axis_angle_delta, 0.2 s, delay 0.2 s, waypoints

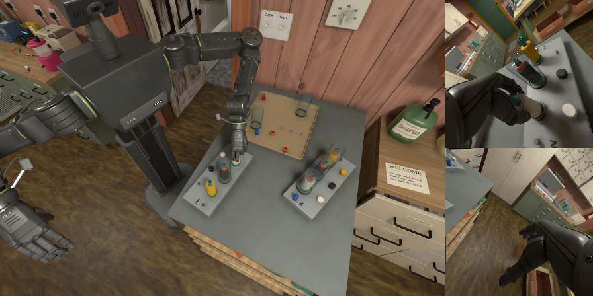R 324 -383 1173, 0 0 -100, 100 0 0, 81, tips 13 -10 103, 18 89 104, 3 90 105, -11 90 102, -24 88 86. L 415 159 965, 2 2 -100, -64 76 0, 31, tips 12 -16 104, 20 -58 105, 5 -60 105, -8 -36 47, -18 -35 42. Base. Camera 697 -198 1651, -41 41 -81, 75 67 -4

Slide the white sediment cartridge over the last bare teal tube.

right position: 0.0 0.1 0.0; thumb: 0.0 0.0 0.0
left position: 1.6 2.7 3.0; rotation: 0.01 0.01 1.00 7.7; gripper: 4.7; thumb: 0.0 0.7 0.0; index: 0.0 -1.0 0.0; middle: 0.0 -0.9 0.0; ring: 0.0 0.1 0.2; little: 0.0 0.1 0.3
base: 0.0 0.0 0.0
